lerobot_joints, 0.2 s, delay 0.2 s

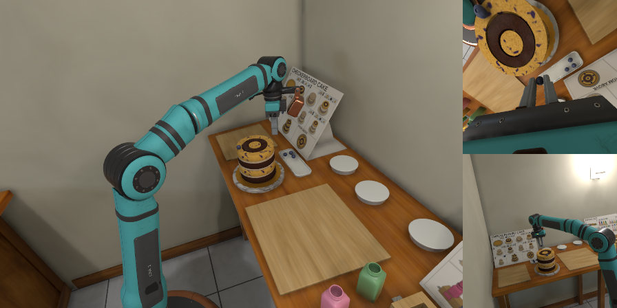R joints 4 11 76 -4 98 57, 747 -61 190, -10 -6 -99, 87 48 -12, 16. Base. Camera 39 -569 702, 56 61 -56, 65 -74 -16
{"j1.pos": 3.8, "j2.pos": 11.4, "j3.pos": 75.8, "j4.pos": -4.1, "j5.pos": 98.3, "j6.pos": 57.0, "grip.pos": 14, "forward.pos": 0.0, "left.pos": 0.0, "turn_left.pos": 0.0}

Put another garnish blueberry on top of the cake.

{"j1.pos": -3.1, "j2.pos": 7.9, "j3.pos": 80.1, "j4.pos": -3.1, "j5.pos": 98.1, "j6.pos": 64.0, "grip.pos": 12, "forward.pos": 0.1, "left.pos": 0.0, "turn_left.pos": 0.0}
